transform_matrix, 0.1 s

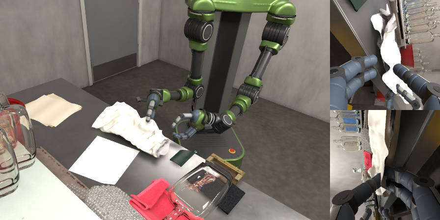R 498 -504 785, 93 -26 -26, -28 -5 -96, 0, tips 0 -7 145, 12 5 146, -12 4 146. L 579 -394 792, 35 -91 -22, -19 -30 94, 24, tips 0 21 145, 12 -20 147, -12 -20 147. Camera 1350 -570 1403, -83 13 -55, 11 99 7
right matrix: -0.237 -0.278 0.931 0.498 -0.965 -0.045 -0.259 -0.504 0.114 -0.960 -0.257 0.785; gripper: 0.000; thumb: 0.000 -0.007 0.145; index: 0.012 0.005 0.146; middle: -0.012 0.004 0.146
left matrix: 0.918 -0.189 0.349 0.579 0.285 -0.297 -0.911 -0.394 0.276 0.936 -0.219 0.792; gripper: 0.024; thumb: 0.000 0.021 0.145; index: 0.012 -0.020 0.147; middle: -0.012 -0.020 0.147

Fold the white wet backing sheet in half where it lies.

right matrix: -0.239 -0.278 0.930 0.500 -0.964 -0.046 -0.262 -0.506 0.116 -0.959 -0.257 0.785; thumb: 0.000 0.003 0.141; index: 0.012 -0.001 0.144; middle: -0.012 -0.004 0.143
left matrix: 0.918 -0.192 0.348 0.581 0.282 -0.302 -0.910 -0.395 0.280 0.934 -0.223 0.794; index: 0.012 -0.021 0.147; middle: -0.012 -0.021 0.147
